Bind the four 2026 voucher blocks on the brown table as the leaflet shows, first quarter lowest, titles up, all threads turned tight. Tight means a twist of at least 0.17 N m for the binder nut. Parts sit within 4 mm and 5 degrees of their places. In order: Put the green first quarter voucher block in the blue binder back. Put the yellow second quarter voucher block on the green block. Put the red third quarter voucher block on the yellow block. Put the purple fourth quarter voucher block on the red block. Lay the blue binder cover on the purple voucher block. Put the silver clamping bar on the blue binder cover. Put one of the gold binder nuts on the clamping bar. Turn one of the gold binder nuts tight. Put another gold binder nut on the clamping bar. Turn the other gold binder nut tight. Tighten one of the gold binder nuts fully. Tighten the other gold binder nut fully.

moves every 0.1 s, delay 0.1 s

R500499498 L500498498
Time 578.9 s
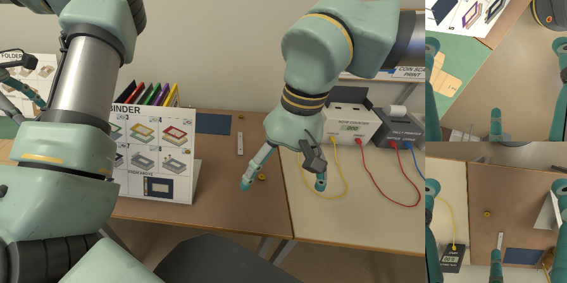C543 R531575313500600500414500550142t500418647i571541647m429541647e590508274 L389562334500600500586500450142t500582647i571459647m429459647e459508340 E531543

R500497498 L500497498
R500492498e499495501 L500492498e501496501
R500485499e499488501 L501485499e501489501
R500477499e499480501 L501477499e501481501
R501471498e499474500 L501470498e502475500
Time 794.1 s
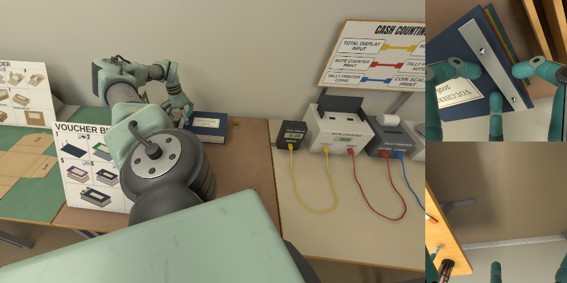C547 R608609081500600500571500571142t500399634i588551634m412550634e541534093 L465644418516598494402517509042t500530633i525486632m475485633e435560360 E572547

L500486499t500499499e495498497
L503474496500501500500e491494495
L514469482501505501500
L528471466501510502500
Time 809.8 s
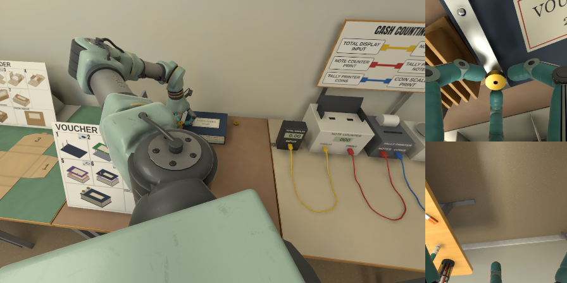C547 R608610081500600500571500571142t500399634i588551634m412550634e541534093 L462642409500600499599500511032t500525632i520488632m479488632e430548357 E572547

L499499499500425501500
L499499500501425501500
L499499499501425500500
L500499500501426500500e497505498
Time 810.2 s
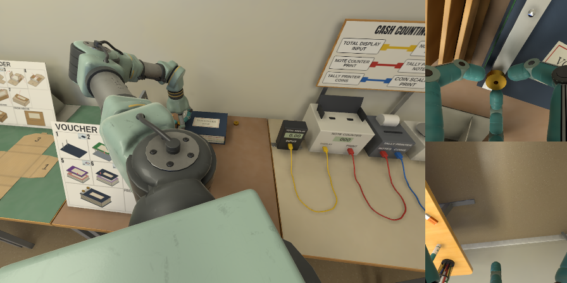C547 R608609081500600500571500571142t500399634i588551634m412550634e541534093 L462642408500600499558501582032t500525632i520488632m479488632e430550356 E572547

L500499500500426500500
Re500502499 L500499500500426500500e497509498
L499499500500425500500
L499499499500425500500
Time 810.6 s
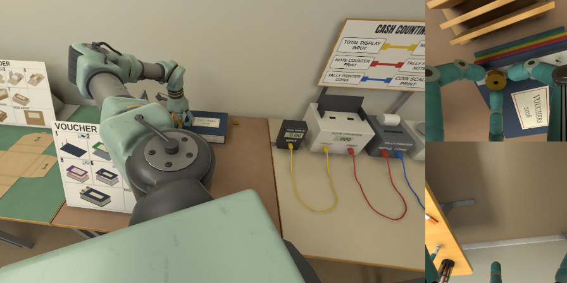C547 R608609081500600500571500571142t500399634i588551634m412550634e541533093 L462641409500600500478500598032t500525632i520488632m479488632e429551356 E572547

L499500499500425500500e497507497
L499499500500426500500
L499499500500426500500e496511496
L499499500500426500500
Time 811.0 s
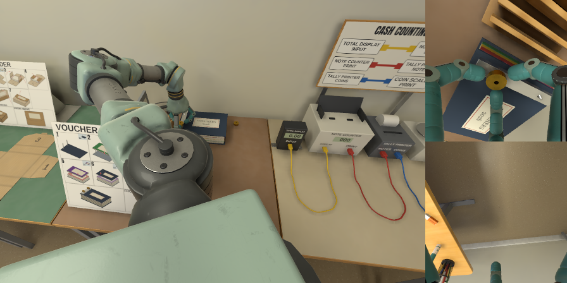C547 R608610081500600500571500571142t500399634i588551634m412550634e541534093 L462642409500600500413500549032t500525632i520488632m479488632e428554355 E572547

L499499500500425500500
L499500499500425501500e497511496
L500500500500425500500
L500501500500426500500
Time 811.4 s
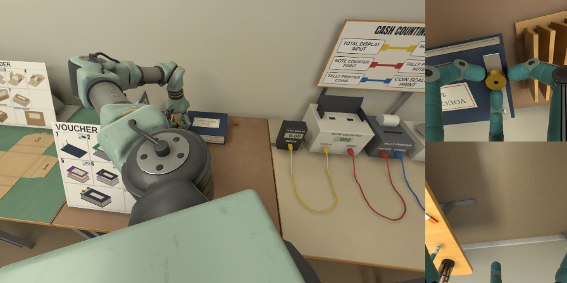C547 R608610081500600500571500571142t500399634i588551634m412550634e541534093 L462642409500600500406500467032t500525632i520488632m479488632e427557354 E572547

L499500500500438500500
L499500499500460500500
hold
hold
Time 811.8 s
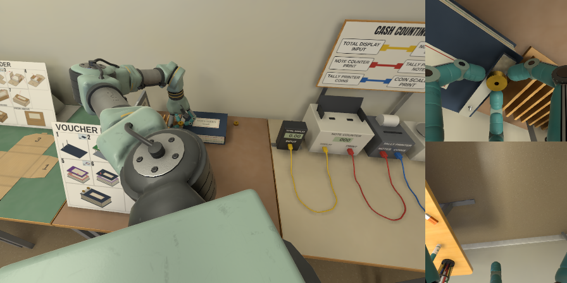C547 R608610081500600500571500571142t500399634i588551634m412550634e541534093 L462642409500600500451500413032t500525632i520488632m479488632e427560353 E572547

hold
L499499500
Lt500496500i497502500m504502500
Lt500495500i496502500
L499500500500504500500t500495500m504502500e500503500
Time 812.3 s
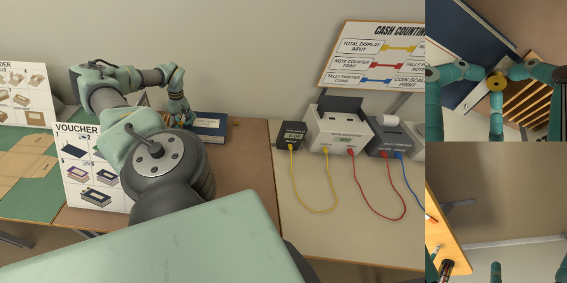C547 R608610081500600500571500571142t500399634i588551634m412550634e541534093 L462642409500600500455500411031t500524632i520489632m480489632e426560353 E572547

Re501497501 L499500500500524500500t500499500i498501499m502501499
L499500500500546500500t500495497i492505495m509505495
L499499500500564500500t500492495i488507492m513507492e502491503
L499499500500571500500t500492495i488507492m512507492
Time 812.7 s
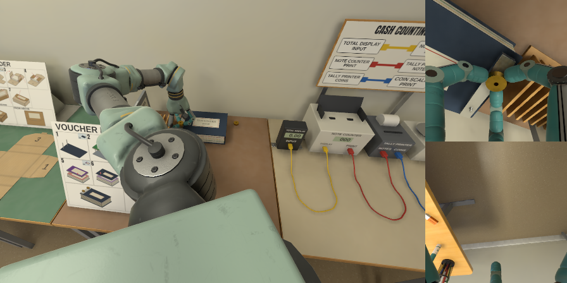C547 R608610081500600500571500571142t500399634i588551634m412550634e541534093 L462642409500600500438500422022t500519632i516491631m484491632e427560353 E572547

L499499499500574500500
L499498499500575500500i490506493m510505493e502489502
L499499499500575500500t500495498i492505495m509504495
L499499500500575500500t500496498i493504496m507503496e503493503
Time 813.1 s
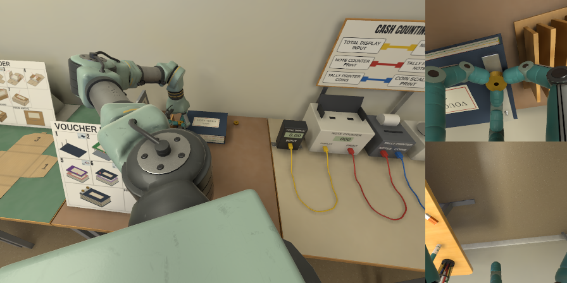C547 R608609081500600500571500571142t500399634i588551634m412550634e541533093 L462642409500600500400500492019t500518631i515491631m485492631e427555354 E572547

L499499500500574500500t500497498i494504496m506502496
L499499500500574500500t500498499i496503497m505502497e502494502
L499499500500575500500i496503498m504501498
L499499500499575500500t500499499i497503498e503494502
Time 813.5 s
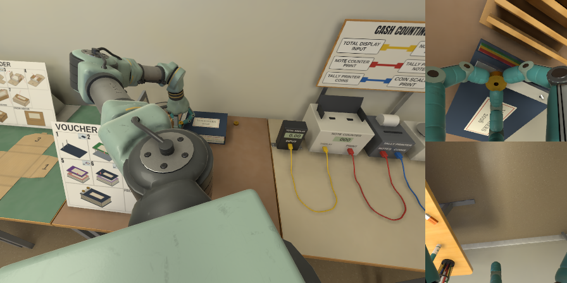C547 R608610081500600500571500571142t500399634i588551634m412550634e541533094 L462642409499600500427499568020t500518631i515491631m485492631e428553355 E572547

R499498500 L499499500499575500500
L499499500500575500500
L499499500500575499500t500498499i496503497m505502497e501495501
L499499500500575499500t500497499i495503497
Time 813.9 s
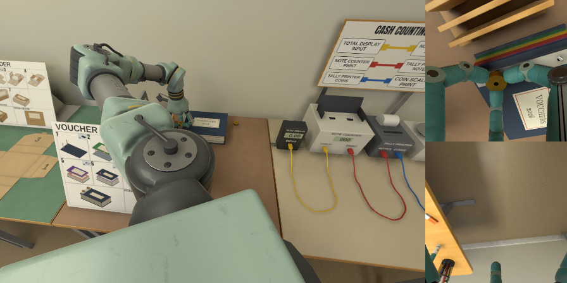C547 R608609081500600500571500571142t500399634i588551634m412550634e541533094 L462642409499600500503500600021t500519631i516491631m484491632e429551356 E572547

L499499500500574500500i495504497m506502497
L499499500500574500500e502497502
L499499500500575500500
L499499500499575500500
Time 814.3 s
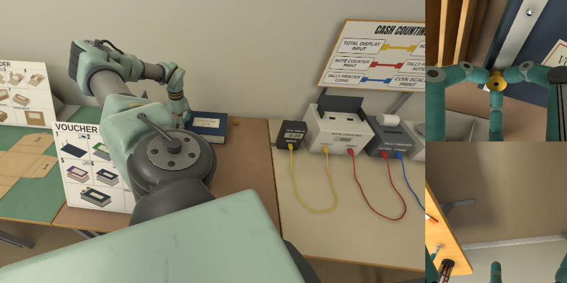C547 R608609081500600500571500571142t500399634i588551634m412550634e541533094 L462642409500600500576500565020t500519631i515491631m485491631e430549356 E572547

L499499500500575500500t500498499i495503497m505502497e501498501
L499499500500575500500
L500499500500575500500i496503497
L500499500500575500500e502496501
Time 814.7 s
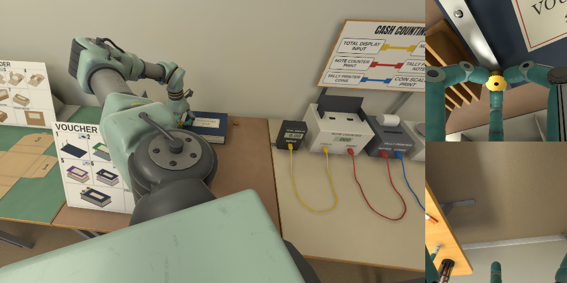C547 R608609081500600500571500571142t500399634i588551634m412550634e541533093 L462642409500600500599500486020t500519631i515491631m485491631e430548357 E572547

L500499500499575500500
L500499500499574500500
L500499500500574500500e501499501
L499499499500571500500
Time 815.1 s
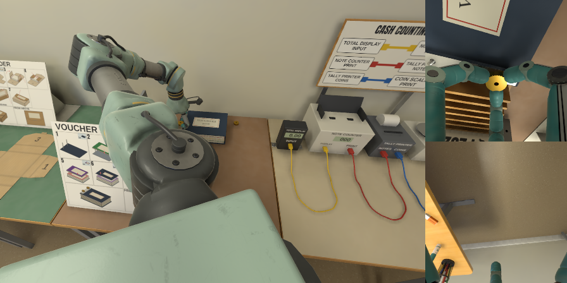C547 R608609081500600500571500571142t500399634i588551634m412550634e542533093 L462642409500600500555500417020t500519632i515491631m485492631e432546357 E572547

L499499499500552500500
Li495503497
hold
hold
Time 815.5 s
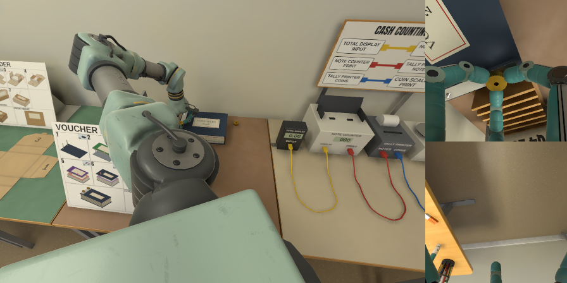C547 R608610081500600500571500571142t500399634i588551634m412550634e542534093 L462643409500600500495500400020t500519631i516491631m485491631e432546357 E572547

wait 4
L499499498
hold
hold
Li495504497
hold
hold
L499498498t500499500i498502499m503501499
Lt500501500i499500500m501500500
Lt500502500i501499500m499499500
Lt500503500i502499500m498499500
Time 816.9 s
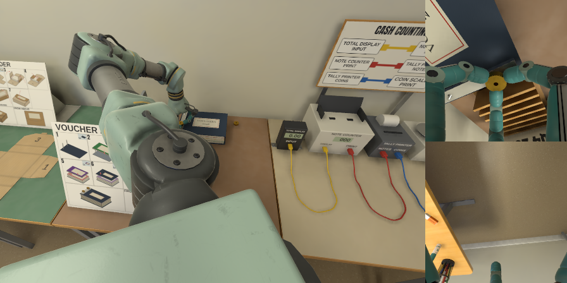C547 R608610081500600500571500571142t500399634i588551634m412550634e541533093 L462643408499600500493500400021t500519632i516490632m484491632e432546357 E572547

Lt500504500i503499499m497499499
hold
hold
Li501499500m498499500
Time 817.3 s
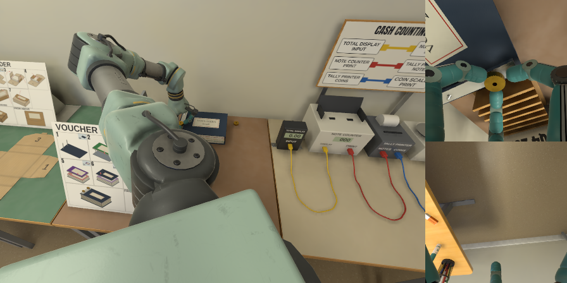C547 R608610081500600500571500571142t500399634i588551634m412550634e541534093 L462643408499600500493500400028t500523632i518489631m482490631e432546357 E572547

L499498500500488499500t500501501i502499501m498499501
L499497500500466499500e498502499
L499497500500444500500m499499501
L499498500500432500500i501500501e498504499
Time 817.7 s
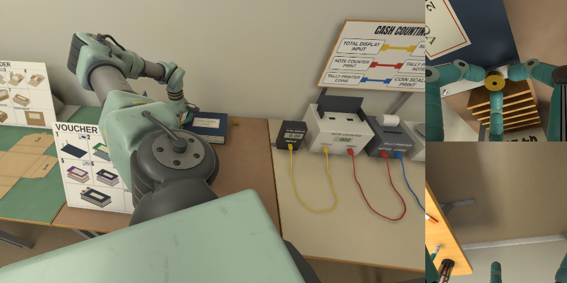C547 R608610081500600500571500571142t500399634i588551634m412550634e541534093 L462642408500600500512500401031t500524632i520488632m480489632e431546357 E572547

L499499500500427500500
L500499500500426500500e497506498
L499499500500425500500
L499499500500426500500
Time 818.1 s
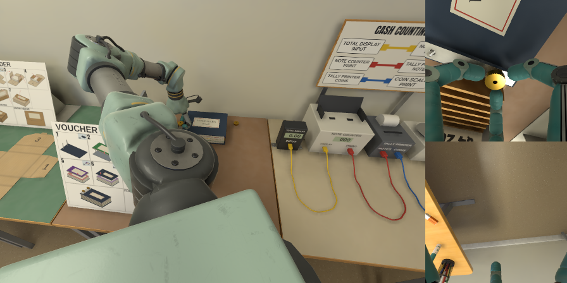C547 R608609081500600500571500571142t500399634i588551634m412550634e541533093 L462642408500600500581500441032t500524633i521488632m479488632e431547357 E572547

L499499500501426500500e497503498
L499499500501426500500
L499499499500425500500e497504498
L499499499500425500500
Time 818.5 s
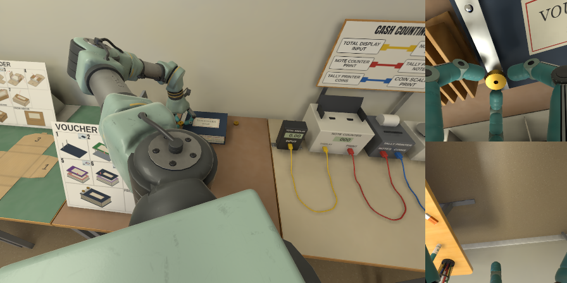C547 R608609081500600500571500571142t500399634i588551634m412550634e541533093 L462642408500600500598500520032t500524633i521488632m479488632e430548356 E572547

L499499499500425500500e497505498
L499499500500426500500
L499499500500426500500e496507498
L499499500500426500500
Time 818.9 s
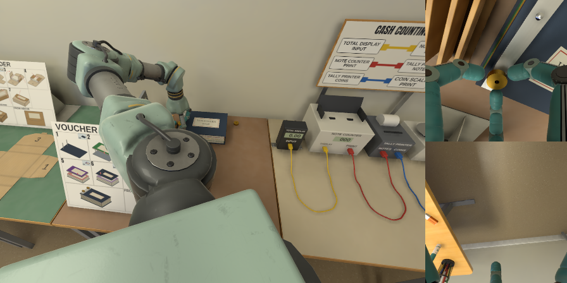C547 R608609081500600500571500571142t500399634i588551634m412550634e541533093 L462642408500600500550500587032t500524633i521488632m479488632e429549356 E572547

L500499500500425500500e498508497
L500499500500425500500
L500499499500425500500e496509496
L499499499500426500500
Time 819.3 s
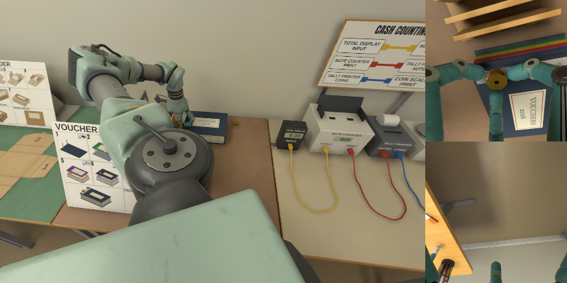C547 R608609081500600500571500571142t500399634i588551634m412550634e541533093 L462642408500600500469500595032t500524633i521488632m479488632e429551355 E572547

L499499499500426500500
L499499500500426500500e498508498
L499499500500426500500
L499499500500425500500e497511497
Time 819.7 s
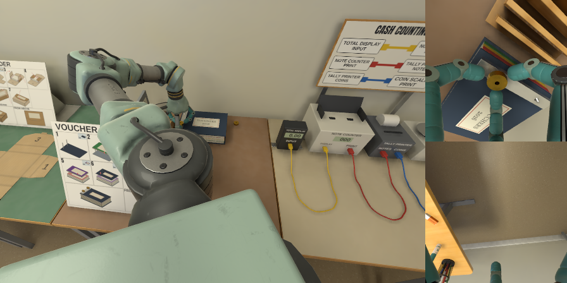C547 R608609081500600500571500571142t500399634i588551634m412550634e541533094 L462642408500600500409500540032t500524633i521488632m479488632e428554354 E572547

L499500500500425500500
L499500500500425500500e497512496
L500500500500426500500
L499500500500426500500e498512497
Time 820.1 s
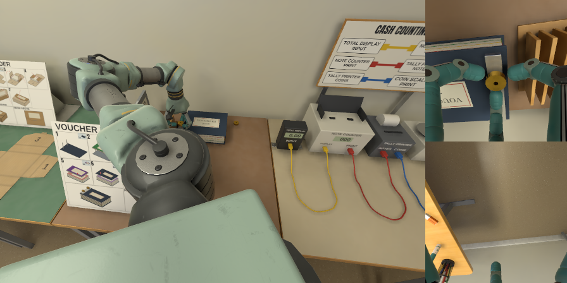C547 R608609081500600500571500571142t500399634i588551634m412550634e541534094 L462642408500600500409500459032t500524633i521488632m479488632e427557353 E572547

L499501500500438500500
L499500499500460500500
hold
hold
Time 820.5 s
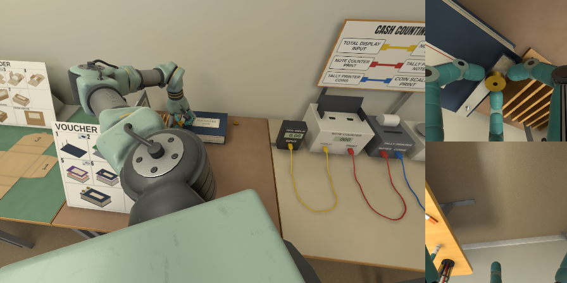C547 R608609081500600500571500571142t500399634i588551634m412550634e541533093 L462642408500600500452500412032t500524633i521488632m479488632e426560353 E572547

hold
hold
L500500501t500496500i496502500m503502500
L500501501500504500500t500495500m504502500
L500501501500523500500t500495500i496502500m504502500e502499502
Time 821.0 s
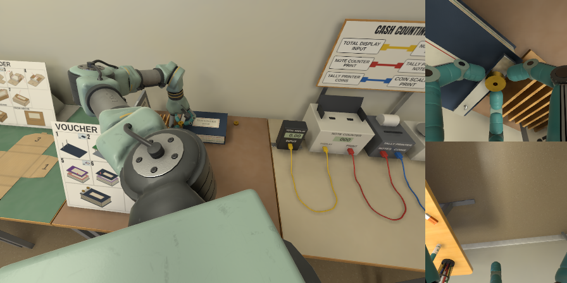C547 R608609081500600500571500571142t500399634i588551634m412550634e541533094 L462642408500600500454500411029t500522633i520489633m480489632e426560353 E572547

L499500500500546500500t500499499i497502499m503501499
L499499500500564500500t500494496i491505494m509505494
L499499500500572500500t500490493i486508489m515508489e503490504
L499499500500574500500t500489494i486508490m514508490
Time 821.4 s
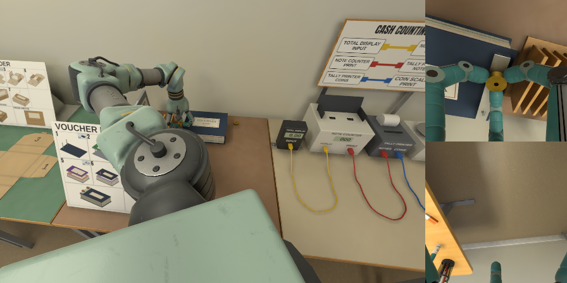C547 R608609081500600500571500571142t500399634i588551634m412550634e541533093 L462642409500600500417500444020t500518631i515491631m484491631e427559353 E572547

L499499500500574500500t500492495i489508492m512506492
L499498500500574500500t500493497i490507494m510505494e502492502
L500498500500574500500t500494497i492506495m509504495
L499498500500575499500t500495498i493505496m508504496
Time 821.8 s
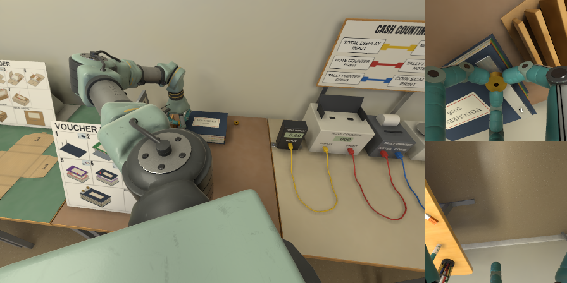C547 R608609081500600500571500571142t500399634i588551634m412550634e541533094 L462642409499600500403499524019t500518631i515491631m485492631e428555354 E572547

L499499500500575500500t500496498i494505496m506503497e503492503
L499499500500575500500t500497498i495504497m505503497
L499499500500574500500t500498499i496503498m504502498
L500499500500575500500t500499499i497503498m503501498e503493502
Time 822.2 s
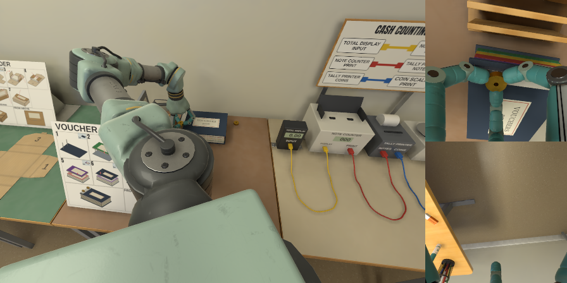C547 R608609081500600500571500571142t500399634i588551634m412550634e541533094 L462642409500600500453500588020t500518631i515491631m484491631e428553355 E572547

L500499500500575500500i498503498
L500499500500575500500e501497502
L499499500500574500500
L499499500500574500500t500498499i496504497m504502498
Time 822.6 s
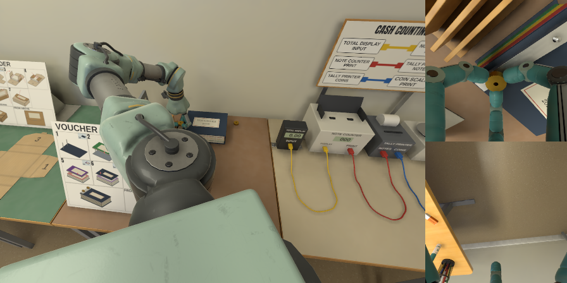C547 R608609081500600500571500571142t500399634i588551634m412550634e542533094 L462642409500600500535500594021t500518631i516491632m484491631e429551356 E572547

L499499500500574500500t500497499i495504497e502497502
L499499500500575500500
L499499500500575500500
L499499500500575500500m505502497e502497502
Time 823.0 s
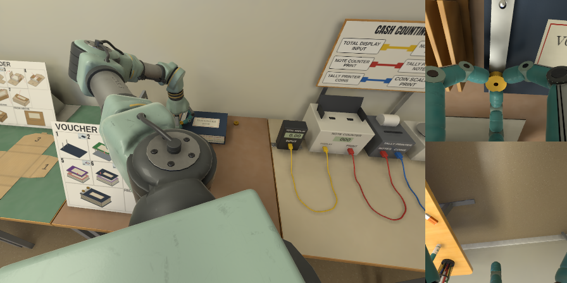C547 R608609082500600500571500571142t500399634i588551634m412550634e541533094 L462642409500600500593500537020t500518632i515491631m484491631e430549356 E572547

L500499500500574500500i496504497
L500499500500574500500
L500499500500575500500t500498499i497504498m504501498e503496502
L500499500500575500500
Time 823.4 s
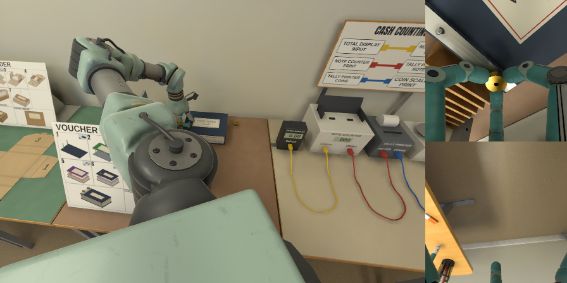C547 R608610081500600500571500571142t500399634i588551634m412550634e542534093 L462643409500600500590500456020t500518632i515491631m484491631e431548357 E572547

L500499500500575500500e501500501
L499499500500575500500i497503498
L499499499500571500500
L499499499500551500500
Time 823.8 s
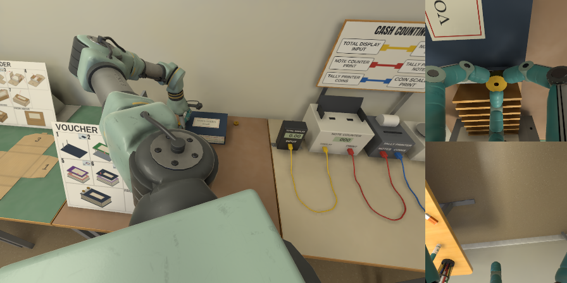C547 R608610081500600500571500571142t500399634i588551634m412550634e542534093 L462643409500600500526500404020t500518632i516492631m484491631e431547357 E572547

L499499499500528500500
hold
L499499500500503500500
hold
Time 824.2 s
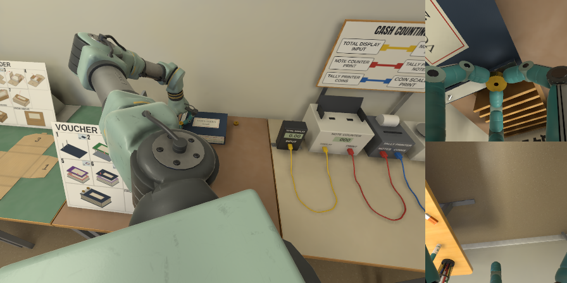C547 R608610081500600500571500571142t500399634i588551634m412550634e541534093 L462643409500600500492500400020t500518632i516492631m484491631e432546357 E572547

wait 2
Lt500499499i498501499m502501499
Lt500499500i499500500m501500500
Lt500502500i501499500m499499500
Lt500503500i503499500m497498500
Lt500504500i504498500m496498500
hold
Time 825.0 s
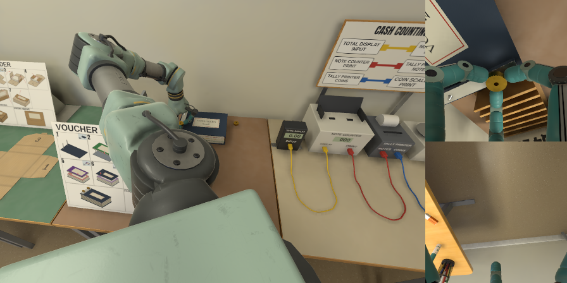C547 R608610081500600500571500571142t500399634i588551634m412550634e542534093 L462643409500600500492500400025t500521632i518490632m482490632e432546358 E572547

Lt500502500
Lm499499500
L500498499500487500500t500501501i501499501m499499501
L500497499500465500500e498503499
L500497499500444500500
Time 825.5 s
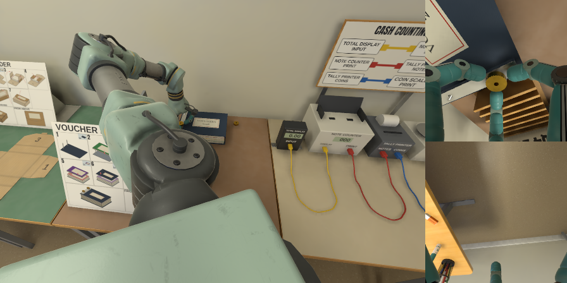C547 R608610081500600500571500571142t500399634i588551634m412550634e542534093 L462643409500600500494500400031t500523632i520489632m479489632e432546358 E572547

L499498500500432500500
L499498500500427500500e498504499
L499499500500426500500
L499499500500425500500
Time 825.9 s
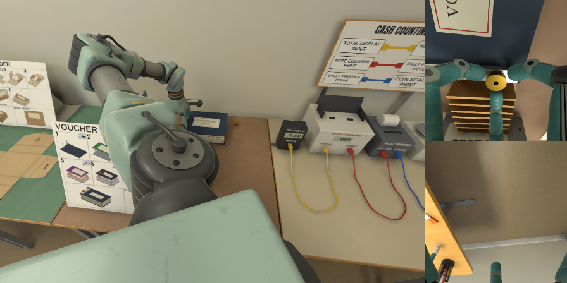C547 R608609081500600500571500571142t500399634i588551634m412550634e541533094 L462642409500600500558500419032t500524633i521488633m479488633e431547357 E572547

L499499499500425500500e497504498
L499499499500425500500
L499499499500425500500e496505497
L499499500501426500500
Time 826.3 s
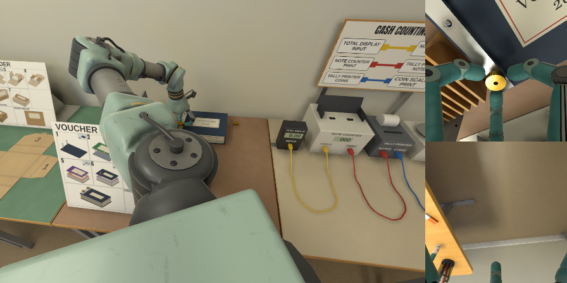C547 R608609081500600500571500571142t500399634i588551634m412550634e541533093 L462642409500600500599500489032t500524633i521488633m479488633e431548357 E572547

L499499500501426500500e497507499
L499499500500426500500
L499499500500425500500
L499499500500425500500e497505499
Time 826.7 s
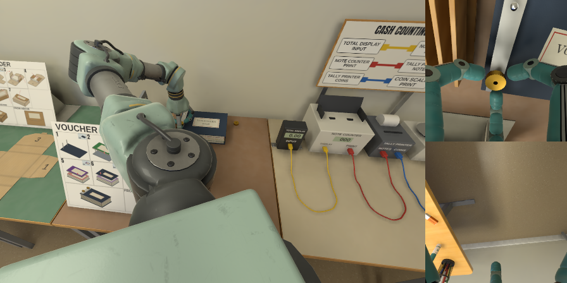C547 R608609081500600500571500571142t500399634i588551634m412550634e541533093 L462642409500600500575500567032t500524633i521488633m479488633e430550356 E572547

L499499499500425500500
Re499500500 L499499499500426500500e496508497
L499499499500426500500
L500499500500426500500
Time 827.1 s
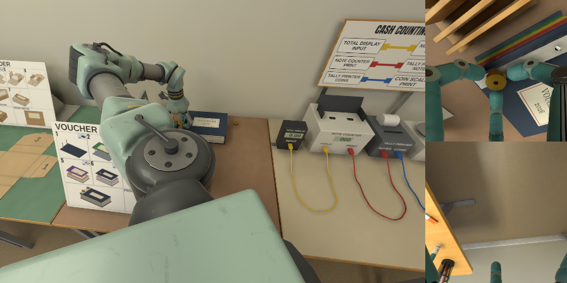C547 R608609081500600500571500571142t500399634i588551634m412550634e541533093 L462642409500600500500500600032t500524633i521488633m479488633e429551356 E572547

L499499500501425500500e496508496
L499499500501425500500
L499499500500425500500
L499500500500426500500e498510498
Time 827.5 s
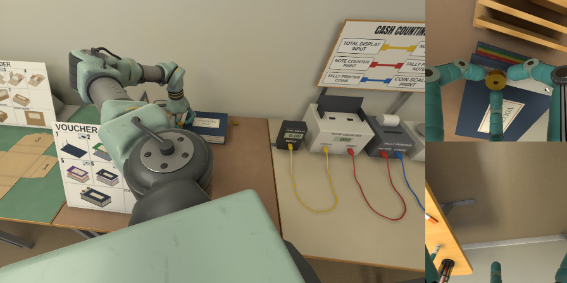C547 R608610081500600500571500571142t500399634i588551634m412550634e541534093 L462642409500600500425500566032t500524633i521488633m479488633e428554355 E572547

L499500500500426500500
L500500499500426500500
L500499499500425499500e497511497
L500499499500425499500
